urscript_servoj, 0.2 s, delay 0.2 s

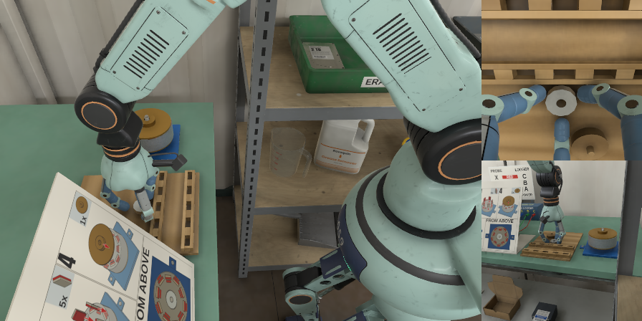R joints 7 31 101 2 40 -68, 482 -64 18, -1 0 -100, 51 86 0, 40, tips 0 -28 147, 24 14 146, -24 14 147. Torso joints 269. Base. Camera 336 367 584, -8 -69 -72, -100 8 4
servoj([0.1276, 0.5440, 1.7631, 0.0305, 0.7044, -1.1888])
rq_move(183)
set_thumb([0.000, -0.028, 0.147])
set_index([0.024, 0.014, 0.146])
set_middle([-0.024, 0.014, 0.147])
set_torso([0.269])
set_base([0.000, 0.000, 0.0000])

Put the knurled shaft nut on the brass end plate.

servoj([0.1265, 0.5452, 1.7696, 0.0267, 0.6882, -1.1852])
set_index([0.024, 0.014, 0.147])
set_base([0.000, 0.000, -0.0001])
